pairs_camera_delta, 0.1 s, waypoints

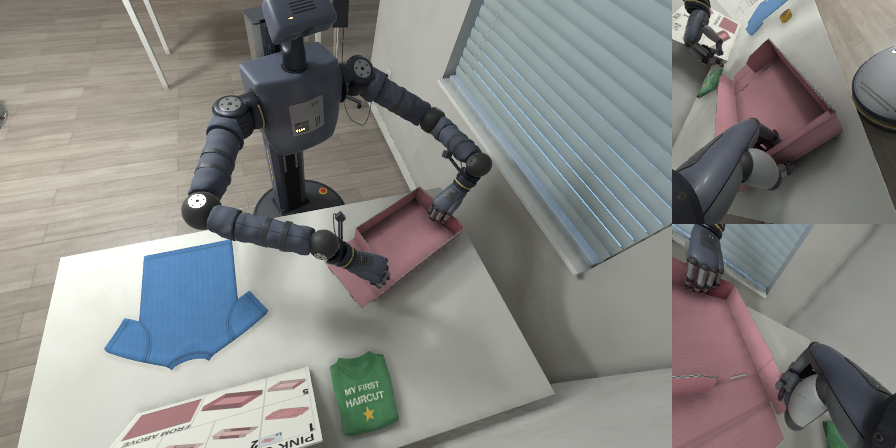R 118 148 872, 24 56 79, 96 1 -29, 0, tips 21 44 81, 17 48 124, 6 43 74, -10 40 66, -22 39 60. L 355 -41 1084, 4 47 88, 78 -57 26, 4, tips 15 -41 122, 20 -60 124, 4 -61 124, -12 -61 122, -27 -61 109. Base. Camera 1677, 5 -53 -85

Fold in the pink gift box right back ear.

R: position x=+18 y=+31 z=-17 rotation rx=+0.0 ry=-1.1 rz=-4.1 thumb thumb_x=+0 thumb_y=+0 thumb_z=+0 index index_x=+0 index_y=+0 index_z=+0 middle middle_x=+0 middle_y=+0 middle_z=+0 ring ring_x=+0 ring_y=+0 ring_z=+0 little little_x=+1 little_y=+0 little_z=+0 | L: position x=+1 y=+2 z=+5 rotation rx=+0.2 ry=+0.0 rz=-0.2 grip=-4 thumb thumb_x=+5 thumb_y=-26 thumb_z=-14 index index_x=+0 index_y=+15 index_z=-6 middle middle_x=+0 middle_y=+8 middle_z=-4 ring ring_x=+0 ring_y=+3 ring_z=-1 | base forward=+0 left=+0 turn_left=+0.0
